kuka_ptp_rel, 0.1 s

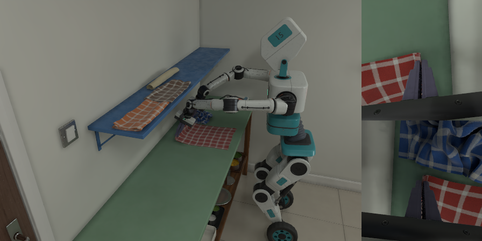R joints 96 6 -115 57 86 -59 -27, 681 -72 49, 43 -4 -90, -90 10 -43, 3. L joints 96 21 -115 58 93 -52 -56, 709 177 50, 43 -4 -90, 90 -10 43, 3. Torso joints 293. Base. Camera 207 1810 999, 25 -86 -44, -96 -26 -4

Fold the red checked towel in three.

R: PTP_REL {A1 0.63, A2 0.03, A3 0.90, A4 -0.19, A5 1.25, A6 -1.82, A7 -1.14}
R: GRIP(5.8)
L: PTP_REL {A1 0.77, A2 -0.01, A3 0.72, A4 -0.22, A5 1.17, A6 -2.37, A7 -1.00}
L: GRIP(5.0)
